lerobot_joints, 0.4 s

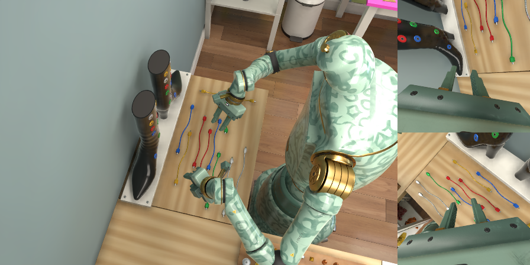R joints 45 19 -50 122 82 -118 56, 422 -11 181, 29 40 -87, 80 -60 0, 34. L joints 19 45 -10 130 80 -96 -56, 468 245 204, 56 -34 -75, -62 43 -65, 34. Torso joints 340. Base. Camera 348 730 1459, 9 -47 -88, -97 -22 2
{"right_j1.pos": 45.1, "right_j2.pos": 19.3, "right_j3.pos": -50.0, "right_j4.pos": 122.3, "right_j5.pos": 81.5, "right_j6.pos": -118.1, "right_j7.pos": 55.8, "right_grip.pos": 31, "left_j1.pos": 19.0, "left_j2.pos": 45.0, "left_j3.pos": -9.8, "left_j4.pos": 130.0, "left_j5.pos": 80.0, "left_j6.pos": -96.4, "left_j7.pos": -56.3, "left_grip.pos": 31, "t1.pos": 340.0, "forward.pos": 0.0, "left.pos": 0.0, "turn_left.pos": 0.0}

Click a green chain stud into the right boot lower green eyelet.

{"right_j1.pos": 42.5, "right_j2.pos": 6.4, "right_j3.pos": -55.9, "right_j4.pos": 107.4, "right_j5.pos": 69.3, "right_j6.pos": -104.7, "right_j7.pos": 34.8, "right_grip.pos": 31, "left_j1.pos": 7.8, "left_j2.pos": 46.3, "left_j3.pos": -4.2, "left_j4.pos": 124.2, "left_j5.pos": 75.2, "left_j6.pos": -73.9, "left_j7.pos": -123.0, "left_grip.pos": 31, "t1.pos": 340.4, "forward.pos": -0.1, "left.pos": 0.1, "turn_left.pos": 0.0}
